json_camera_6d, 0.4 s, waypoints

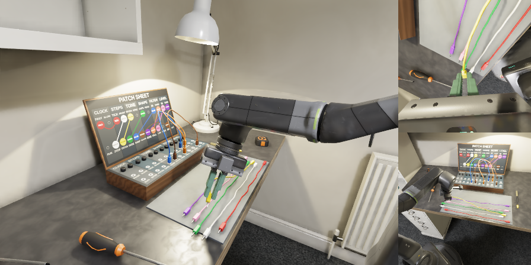R 31 163 568, -34 94 9, 94 33 9, 10. Camera 1183, 5 -94 -33
{"arm": {"position": [0.031, 0.163, 0.568], "rotation": [-0.049, -0.117, 0.992, 0.940, 0.331, 0.085], "gripper": 0.010}}

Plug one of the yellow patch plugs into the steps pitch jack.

{"arm": {"position": [0.025, 0.114, 0.565], "rotation": [-0.320, -0.504, 0.802, 0.851, 0.218, 0.477], "gripper": 0.000}}
